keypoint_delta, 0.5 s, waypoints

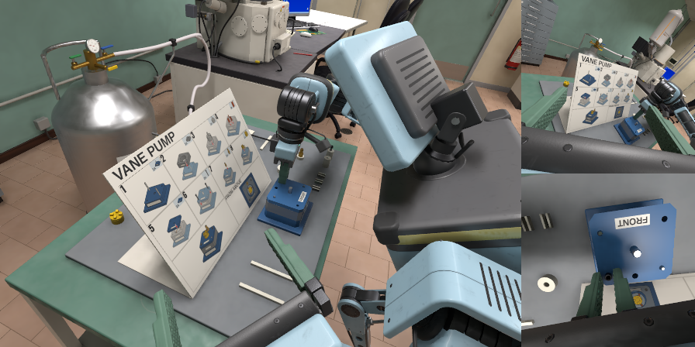R 105 488 610, 0 100 0, -29 -1 -96, 16. L -15 257 164, -40 16 90, 85 -32 43, 110. Base. Camera 588, 5 62 78, 100 -9 0

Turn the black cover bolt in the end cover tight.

R500500499469499496532499507 L500500500 B500500500
